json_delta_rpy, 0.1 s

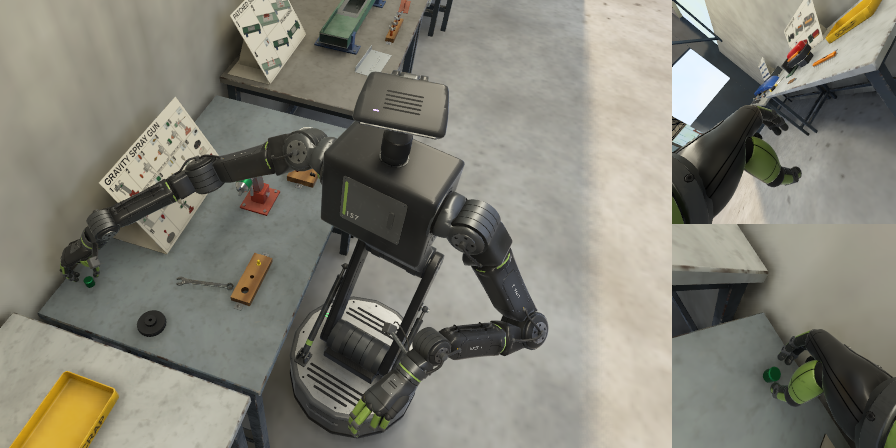R 476 -687 810, -1 0 -100, 66 -75 -1, 37, tips 14 21 124, 23 73 125, 6 73 125, -10 41 66, -22 39 59. L 434 206 926, 43 0 -90, -85 35 -40, 62, tips 15 -8 124, 24 -85 126, 7 -86 125, -10 -40 66, -21 -39 60. Base. Camera 813 284 2042, -57 -30 -77, -52 85 6

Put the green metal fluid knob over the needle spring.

{"right": {"position": {"x": -0.3, "y": -0.7, "z": -6.2}}}
